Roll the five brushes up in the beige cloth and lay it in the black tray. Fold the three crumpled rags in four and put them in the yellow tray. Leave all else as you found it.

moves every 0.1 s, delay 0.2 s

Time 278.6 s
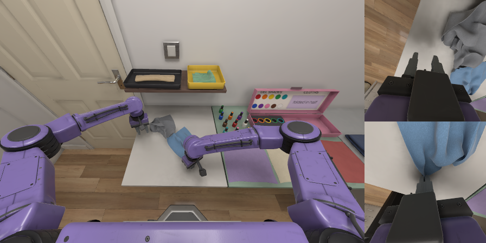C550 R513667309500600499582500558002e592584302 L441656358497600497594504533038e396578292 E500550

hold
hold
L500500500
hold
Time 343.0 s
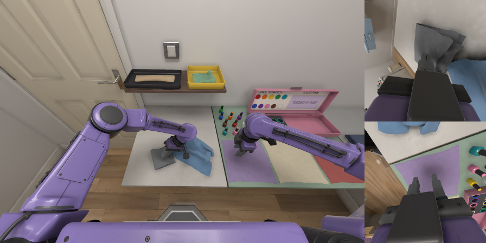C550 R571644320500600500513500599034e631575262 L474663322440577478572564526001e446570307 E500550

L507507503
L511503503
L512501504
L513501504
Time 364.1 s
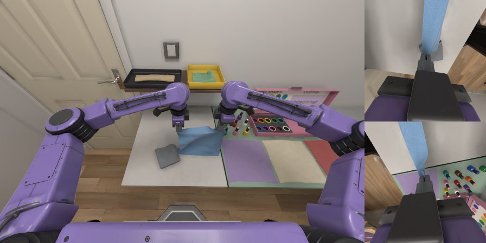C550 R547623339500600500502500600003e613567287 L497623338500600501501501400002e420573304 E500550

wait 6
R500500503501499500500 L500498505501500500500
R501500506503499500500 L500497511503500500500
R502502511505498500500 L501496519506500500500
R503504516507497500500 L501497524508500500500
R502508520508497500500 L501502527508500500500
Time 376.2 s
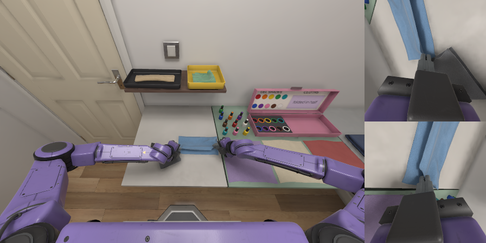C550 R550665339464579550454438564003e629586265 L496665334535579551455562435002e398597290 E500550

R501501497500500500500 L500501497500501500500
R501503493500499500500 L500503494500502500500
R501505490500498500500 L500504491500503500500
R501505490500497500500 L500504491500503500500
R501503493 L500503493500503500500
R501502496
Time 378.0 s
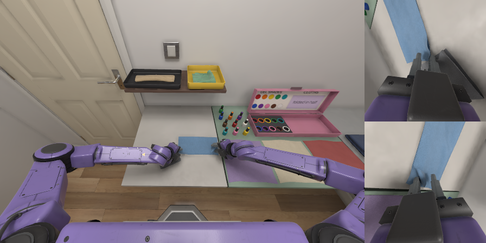C550 R549666337463579549452438563030e629586264 L497666331537579550452562437023e398598289 E500550

hold
R499500500
hold
hold
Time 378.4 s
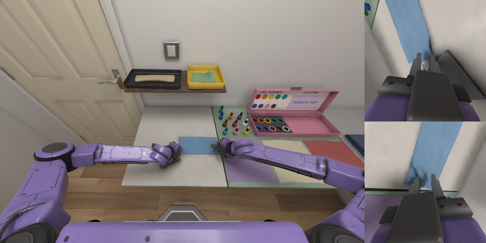C550 R548665338463579549452438563030e629586264 L497665332537579550452562438023e398598290 E500550

R502498497 L499497497
R506494492 L497493494500500500503
R511488487500501500500 L493486491499499500500
R514483484498503500503 L488480490498497500500
R516481487495506500500 L484477491495493500500
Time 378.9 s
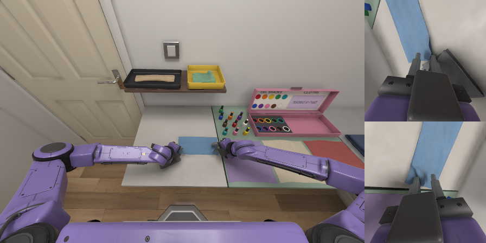C550 R550663335463579549452439563030e630585261 L496663331537579550453562437026e397597289 E500550

R515483493491510501500 L480478495492487501500
R512485498488513501500 L478481499490483501500e492489497
R511487501487515501500 L476483502489481501503
R509489502487515501500 L474484502488480501500
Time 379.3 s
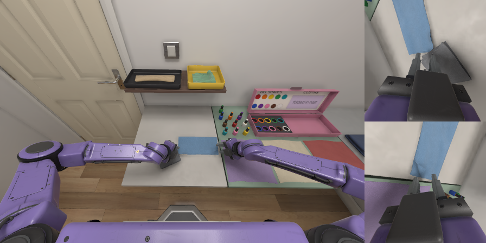C550 R555658333466582547458443570033e632582257 L491656329532582548459558429026e394593288 E500550

R508490502487515501503 L472485502488479501503
R507492501486515501500e496500510 L472486501488479501500
R506494501486515500500 L472489500488479501500
R505498501487516500500 L472491500488480500500
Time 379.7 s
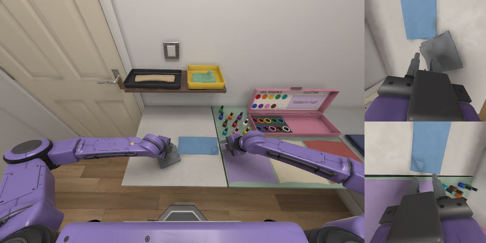C550 R558654333473588539473454585036e632580258 L482651329520588543477547415030e391589287 E500550

R504499502488517499500 L472492499489480500500e492492493
R504500502489519499500 L472493499489479500500
R504500502490520498500 L472494497489479500500
R504501501490520497500 L472494498489479500500
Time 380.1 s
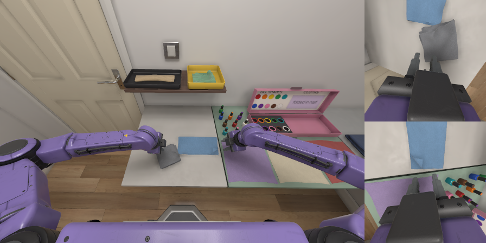C550 R560653333480593529490468594036e631580262 L473647329511593535499535406030e388584284 E500550

R504500502490520497503 L472494498489480500500
R503500501490520497500 L472495498490480500500
R503500502490520497500 L472495497490480500500
R502501501490520497500 L471496497490479500500e491497489
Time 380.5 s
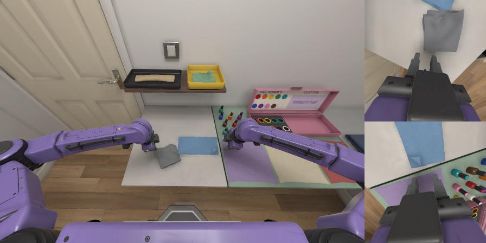C550 R561653334488597522513480597039e628579267 L463645328504597524523522405030e385581282 E500550

R502501501490521497500e491499516 L471496497489479499500e490496488
R502500501490521498500 L471497497489479499500e492497489
R502500501490520498500 L471497498489480499500
R501500501491518498500 L474498497491482500500
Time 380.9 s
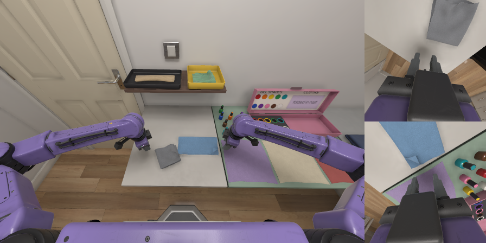C550 R562653334496599512536491593039e625578273 L453644327501599513546511412030e382579278 E500550

R501500501493515498500 L479499498492485500500
R500499501495510498500 L486500498495490500500
hold
R500500500
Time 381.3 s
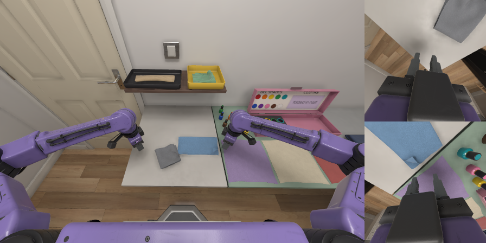C550 R562653335500600502555499584039e622578278 L445643326500600502563502423030e379578274 E500550

hold
hold
R494502502500503500497
R486504505500507500500
R476507509500513500500e484505519
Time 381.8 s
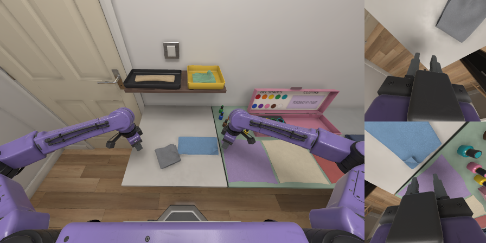C550 R562653335500600500558499582039e621577279 L443643326500600501565501424030e379577273 E500550

R469509512500517501493
R467512512500521501500
R470515511500522501493
R477516509500523500500
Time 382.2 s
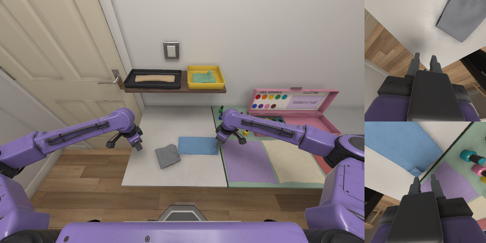C550 R554656338500600500569500572029e617579284 L444644326500600501565501424030e379577273 E500550

R483517507501522500493
R490518504501515500500 L500499500
R495520502501508501494e494511504
R499520501e496512502
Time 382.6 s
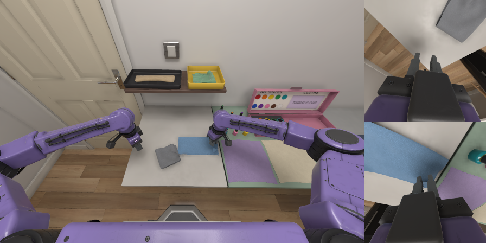C550 R546662341500600500586500551015e609580291 L444644326500600501565501424030e379577273 E500550

R500518500500501501497e498512500
R501513499500500500500
R501510498500500500497
R502505495
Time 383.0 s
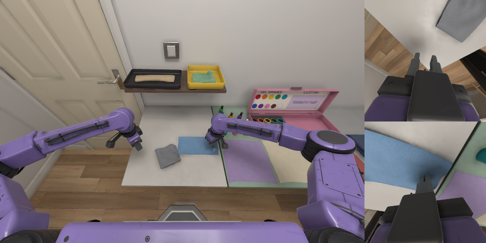C550 R545668341500600500588500547002e607583293 L443643326500600501565501424030e379577273 E500550

R504502493
R505500492
R506500492
R505500491
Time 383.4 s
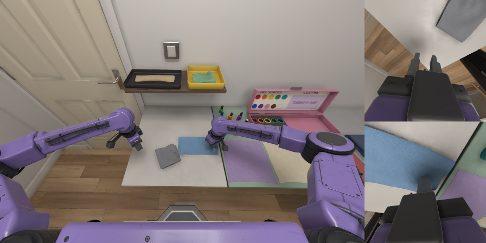C550 R546670340500600500588500548000e608584292 L444644326500600501565501424030e379577273 E500550

R505500491
R505499491
R505499492
R505498492
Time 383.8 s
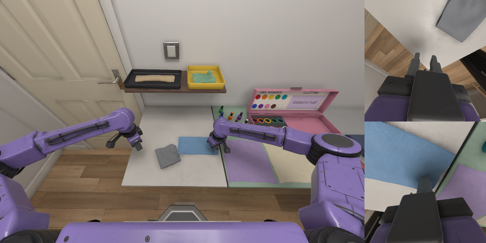C550 R548670336500600500588500548000e611584290 L444643326500600501565501424030e379577273 E500550

R505499492
R505499492
R504500491
R505500491
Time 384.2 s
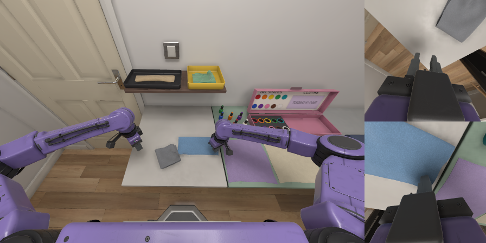C550 R550670334500600500588500548000e613583288 L444643326500600501565501424030e379577273 E500550

R505500491
R505499491
R505497492
R504493493e507499493
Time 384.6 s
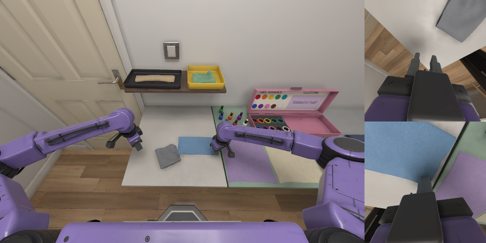C550 R552670331500600500588500547000e615583286 L444643326500600501565501424030e379577273 E500550

R503489495e506498494
R502488496e505497495
R502489498e504496496
hold
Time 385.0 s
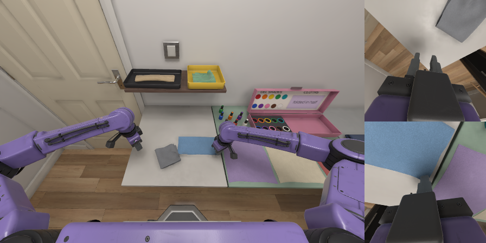C550 R553667329500600500588500548000e617582284 L444643326500600501565501424030e379577273 E500550

hold
R500499500
hold
hold
R500494501500502500510
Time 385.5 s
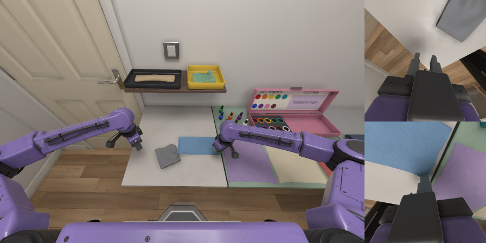C550 R553665328500600500588500547000e618581283 L443643326500600501565501424030e379577273 E500550

R500489503500505500517
R500488507500512500500
R500491511500517501510
R499496515500521501500
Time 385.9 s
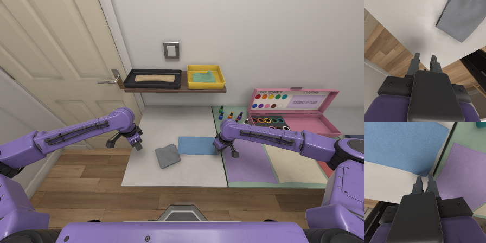C550 R553662329500600500590500544017e618580283 L443643326500600501565501424030e379577273 E500550

R499499516499523502509
R499502518499523502500e494503506
R499503518500523502505
R499508518500520502500
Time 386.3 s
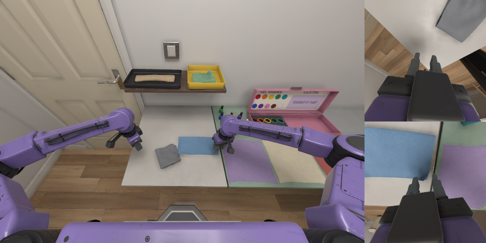C550 R553661334498600500598502521036e616578285 L444643326500600501565501424030e379577273 E500550

R499512517500516502500
R499515514500510502500
R499515509
R500511505
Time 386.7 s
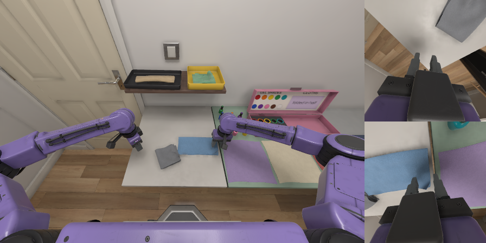C550 R553665340496600500600504498041e614581287 L444644326500600501565501424030e379578273 E500550

hold
hold
hold
R500503500
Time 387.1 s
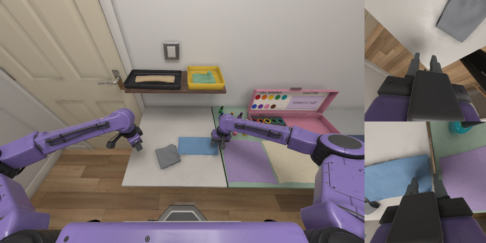C550 R552669342495600500600505496041e612582289 L444644326500600501565501424030e379578273 E500550

R500506500
R500509500
R500509500
hold
hold
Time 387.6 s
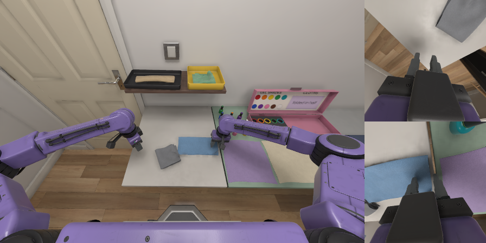C550 R553670342495600500600505496041e612583289 L444644326500600501565501424030e379578273 E500550

hold
hold
R500500500500500500496
R499500500
R498500500500500500494
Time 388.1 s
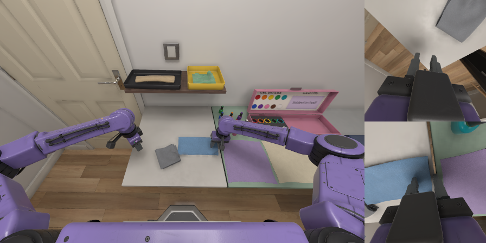C550 R552672342495600500600505496041e611584289 L443644326500600501565501424030e379578273 E500550

R497500500500500500496
R497500500500500501495
R497500500
R497500500500500501495
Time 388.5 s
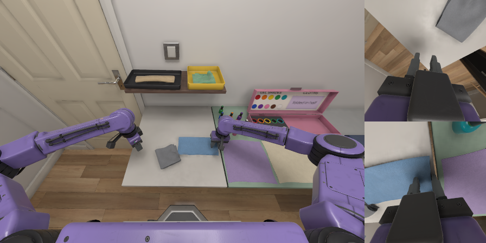C550 R552672342495600500600505496029e611584289 L444644326500600501565501424030e379578273 E500550

R497500500500500501500
R497500500500500501496
R497501500500500502500
R497501500500500502496
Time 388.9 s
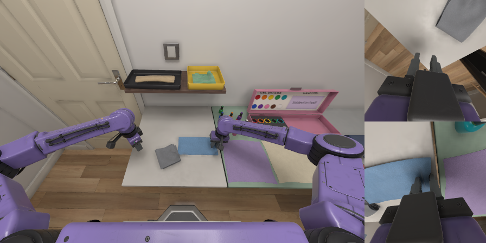C550 R551672342494600500600506496020e611584290 L443644326500600501565501424030e379578273 E500550

R497500500
R497500500500500501495
R497500500
R497501500500500500496
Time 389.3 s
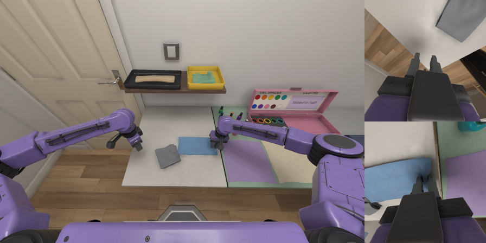C550 R550672342492600500600508496013e611584290 L443644326500600501565501424030e379578273 E500550

R497501500
R497501500500500500497
R497501500
R497502500
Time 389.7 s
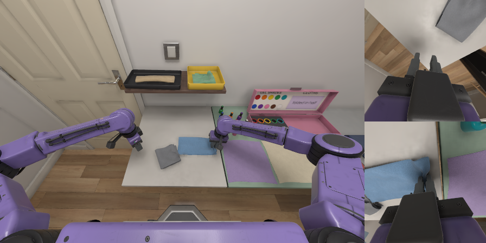C550 R549671342492600500600508496006e611584290 L444644326500600501565501424030e379578274 E500550

R498502500500500500497
hold
R499503500
hold
